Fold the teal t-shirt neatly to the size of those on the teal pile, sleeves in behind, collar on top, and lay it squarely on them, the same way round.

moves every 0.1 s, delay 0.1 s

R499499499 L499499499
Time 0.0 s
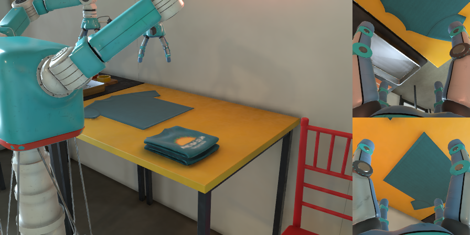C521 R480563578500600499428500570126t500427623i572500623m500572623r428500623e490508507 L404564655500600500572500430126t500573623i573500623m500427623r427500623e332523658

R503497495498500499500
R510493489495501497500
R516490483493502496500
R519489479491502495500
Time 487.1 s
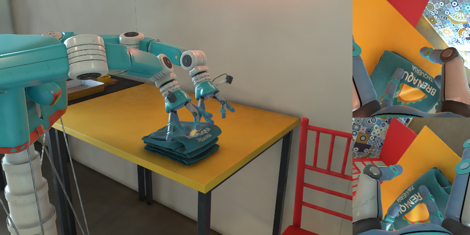C521 R511603496546581465446558561040t500474623i593500611m500527623r405500610e446538458 L532603522535581453561442446040t500527623i596500608m500473623r408500612e457553592

R499509500r498500498 L499509500r494500495
R499509500r501500501 L499508500r494500495
R499509500r501500501 L499508499r495500495
R499509500 L499508499r496500496
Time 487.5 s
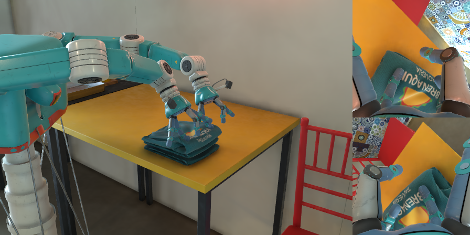C521 R511609496547581465446558561040t500474623i593500611m500527623r405500610e446542459 L532608522535581453561442446040t500527623i596500608m500473623r405500609e457556591

R500509500r500500499 L499508500r497500496
R499509501 L499509501r496500495
R499506501 L499506500
R499503500r498500497 L499502500r496500495
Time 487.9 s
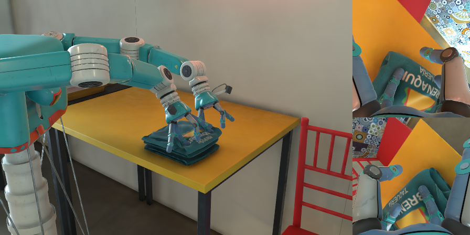C521 R511612496547581465446558561039t500474623i593500611m500526623r408500612e446544459 L532613522535581453561442446039t500527623i596500608m500474623r405500610e456558591

Rr495500495 Lm500499500r496500495
Rm500501500 Lr496500494
Rr495500494 Lr495500494
R499500500r495500494 L499499500r495500494
R499502500r495500494 L499501500m500498500r499500497
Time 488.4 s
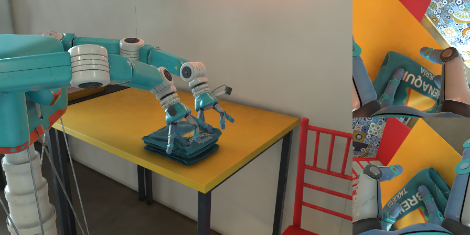C521 R511613496547581465446558561039t500474623i593500611m500526623r406500610e447544459 L532613522535581453561442446039t500527623i596500608m500474623r404500609e456558591

R498502501r495500494 L498502501r499500497
R496501502m500502500r495500493 L496501502r499500496
R495499503r495500493 L495500503r498500496
R495499504r495500493 L495499503m500496501r497500495
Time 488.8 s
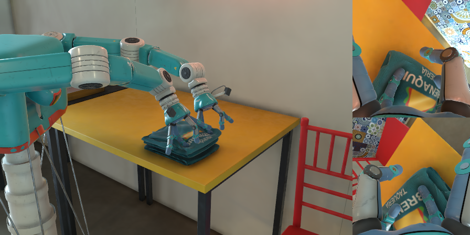C521 R510614497547581465446558561038t500474623i593500611m500525622r404500608e447545459 L531614523535581453561442446037t500527623i596500608m500476622r406500611e457558593

R495499504m500503501r493500491 L495499503r496500494
R495499504r494500492 L495499504m500495501r495500493
R495498504m500504501r494500492 L495499503r495500492
R495498504r494500491 L495499503m500494501r494500492
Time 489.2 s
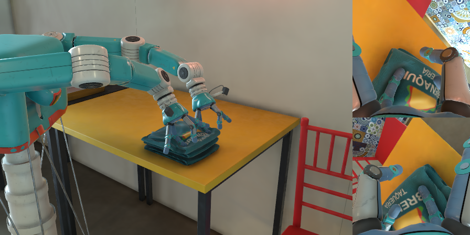C521 R508614498547581465446558561039t500474623i593500611m500526623r401500606e447544460 L529614524535581453561442446037t500527623i596500608m500475622r405500609e457558596

R495499504m500504501r494500491 L495499503m500494502r493500491
R495499504 L495499503m500494502r493500490
R495498503r496500493 L496499502m500493502r492500489
Rr496500494 Lr492500488
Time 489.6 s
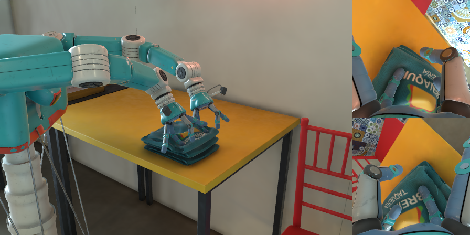C521 R507614500547581465446558561039t500474623i593500611m500526623r398500603e446544460 L528614525535581453561442446038t500527623i596500608m500475623r401500606e457557599

Rm500503502r497500494 Lr493500489
Rr497500495 Lm500493502r494500490
Rm500503501r497500495 Lm500492502r495500491
Rr498500496 L498497500r496500492
R499494500r498500496 L498493500r496500493
R499488501r498500496 L498487500m500492502r497500493
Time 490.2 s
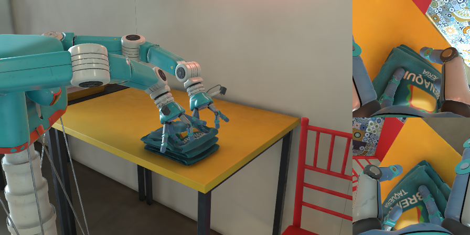C521 R506613500547581465446557562040t500474623i594500611m500527624r398500602e446543460 L528613526535581453561442446039t500527623i596500608m500474623r398500602e457556600

R498485501r498500496 L498484500r497500493
R498485501m500500499r498500496 L498483501r497500494
R498485501m500498499r498500496 L498483501m500502499r498500494
R497485501r498500496 L497484502m500505499r498500495
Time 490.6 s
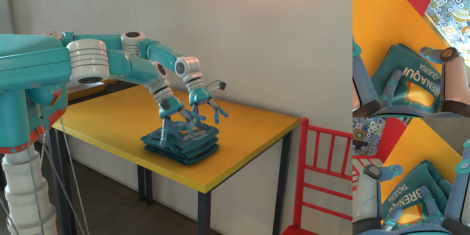C521 R506608500547581465446558562042t500474623i594500611m500529624r399500603e446540460 L527608526535581453561442446046t500527623i596500608m500467625r398500602e457553601

R492486502500500499500r498500496 L495484506499500500500m500505499r498500495
R487486503501500499500r498500496 L493485511499501501500m500504499r498500495
R484486503502500499500r498500496 L492485514499502501500r498500495
R483486503502500499500r498500497 L491486514499502501500r499500496
